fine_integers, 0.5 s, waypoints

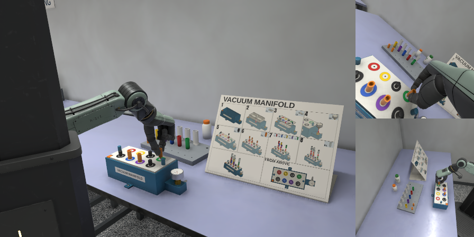R 208 -405 126, 3 -5 -100, 58 -81 6, 1, tips 20 42 149, 22 69 150, 8 54 75, -14 52 67. Base. Camera -722 -107 545, 88 -35 -31, -39 -92 -6
20835,-40500,12554,29350,9463,211,90,1979,4174,14857,2236,6917,15020,805,5432,7544,-1391,5172,6740,0,0,0

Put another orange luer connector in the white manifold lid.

20841,-40534,11662,29338,9459,204,9,2246,5787,14363,2459,5298,14415,802,5433,7533,-1387,5091,6799,7,0,0
